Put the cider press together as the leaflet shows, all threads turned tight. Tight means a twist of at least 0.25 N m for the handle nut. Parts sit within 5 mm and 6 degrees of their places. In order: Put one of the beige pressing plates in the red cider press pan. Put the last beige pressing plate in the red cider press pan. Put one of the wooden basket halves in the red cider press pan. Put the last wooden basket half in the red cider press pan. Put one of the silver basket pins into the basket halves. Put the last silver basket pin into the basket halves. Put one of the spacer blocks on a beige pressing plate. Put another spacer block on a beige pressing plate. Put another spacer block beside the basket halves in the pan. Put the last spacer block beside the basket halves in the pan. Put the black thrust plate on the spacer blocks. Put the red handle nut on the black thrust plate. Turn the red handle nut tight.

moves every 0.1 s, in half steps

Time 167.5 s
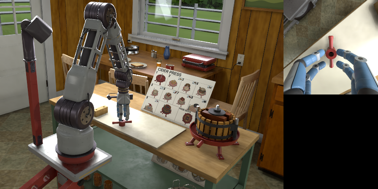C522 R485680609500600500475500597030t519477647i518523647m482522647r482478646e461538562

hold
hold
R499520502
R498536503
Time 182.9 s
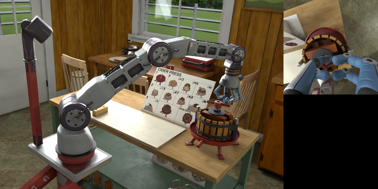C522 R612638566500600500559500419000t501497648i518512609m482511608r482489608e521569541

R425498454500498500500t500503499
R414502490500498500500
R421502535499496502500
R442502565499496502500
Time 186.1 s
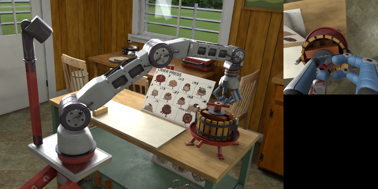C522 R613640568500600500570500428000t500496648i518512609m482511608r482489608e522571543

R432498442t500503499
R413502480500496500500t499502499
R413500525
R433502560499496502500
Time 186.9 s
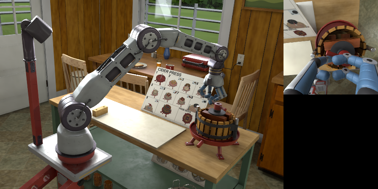C522 R596640577500600500572500431000t500501646i518512609m482511608r482489608e511560546

R572502513
R550502496
R525498490
Rt501502500
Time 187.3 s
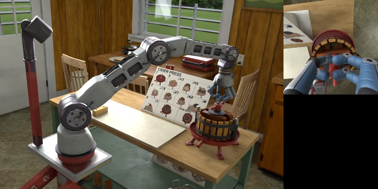C522 R609640580500600500572500431000t500497648i518512609m482511608r482489608e520571548

hold
Rt501503499
Rt500504499
Rt500504498
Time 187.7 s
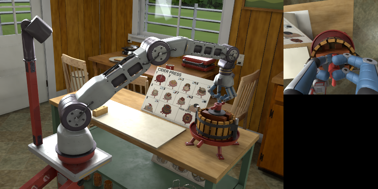C522 R609640580500600500572500431000t500498648i518512609m482511608r482489608e520571548

R505500496
R509500494t500504498
R510500492
R510500492
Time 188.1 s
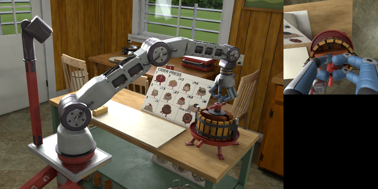C522 R611640579500600500572500431000t500498647i518512609m482511608r482489608e521572548

R510500492
R511500490t501505498
R509498489
R508500488t501507497
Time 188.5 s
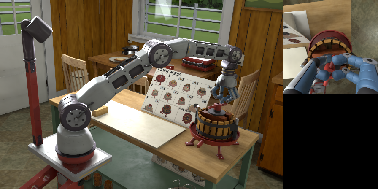C522 R612640577500600500572500431000t500497648i518512609m482511608r482489608e523574547

R509500487t501508496
R509500487t501510496
R510500485
R508500484
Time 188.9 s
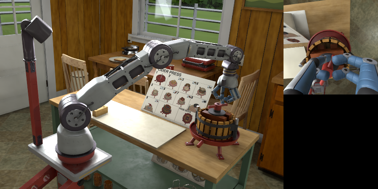C522 R613640576500600500572500431001t500494649i518512609m482511608r482489608e523574546

R507502481t500513494
R507502481t500514493
R507502478t500516493
R499500502500500500500
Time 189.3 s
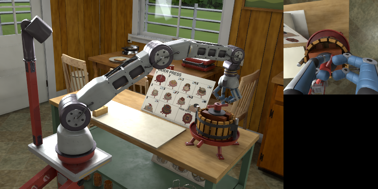C522 R614640574500600501572501431004t501492650i518512609m482511608r482489608e524574545

Rt499517492
Rt499518491
Rt499516492
Rt500518491
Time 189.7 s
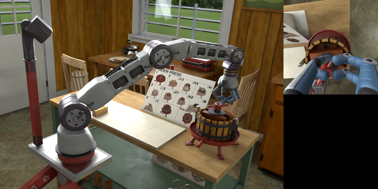C522 R613640575499600501572501431000t500497648i518512609m482511608r482489608e523574546

Rt500517491
R498496499t500515492
R485490512t499516492
R477472521t499511494
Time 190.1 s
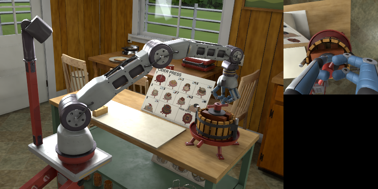C522 R612640576499600501572501431000t500504645i518512609m482511608r482489608e522573546

R479440518t499510495
R488418511t500495503
R495404504t500491505
R499412502t501491505
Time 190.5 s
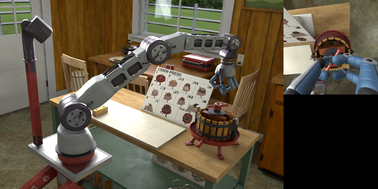C522 R609627579500600501572500431000t499509642i518512609m482511608r482489608e520570547

R500434500t501493503
R500462500
R498482499t500497501
hold
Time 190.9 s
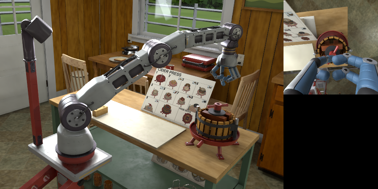C522 R609615579500600501572500431000t500501646i518512609m482511608r482489608e522574548

hold
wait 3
R501502503
hold
R499500502
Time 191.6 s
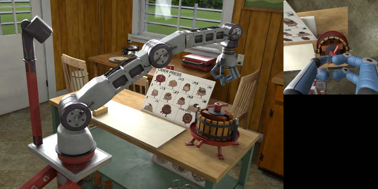C522 R609615579500600501572501431000t500500647i518512609m482511608r482489608e522574549

hold
hold
hold
Rt502492503i500501508m500502508r500498508
Rt505471507i500515527m500515527r500485527
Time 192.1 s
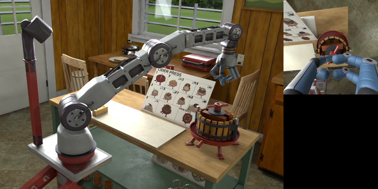C522 R609615579500600501572501431000t501498647i518512611m482512610r482488610e522574548

Rt513447505i500541537m500541537r500459537
Rt514441498i500556527m500556527r500444527
Rt511459494i500542511m500542511r500458511
Rt506477494i500525500m500525500r500475500
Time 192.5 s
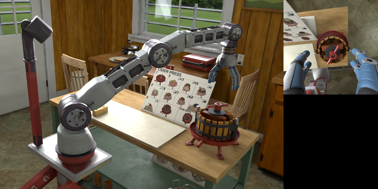C522 R609615579500600501572501431113t515435650i518565648m482564648r482436648e522574548

hold
Rt502496498i500504499
Rt501499499
hold
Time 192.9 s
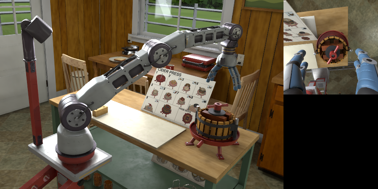C522 R609615579500600501572501431126t519426647i518574647m482574647r482426647e522574548

hold
hold
hold
hold
